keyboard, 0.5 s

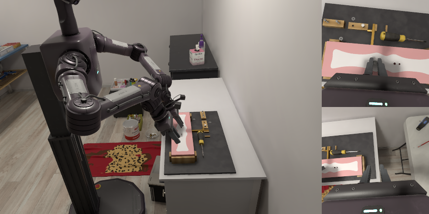R 23 637 829, 46 89 -2, -4 0 -100, 26. L 60 780 1149, 44 90 -1, -4 1 -100, 12. Base. Camera 863, -4 50 87, 100 7 0

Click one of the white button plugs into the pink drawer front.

L> r3 s2 x5
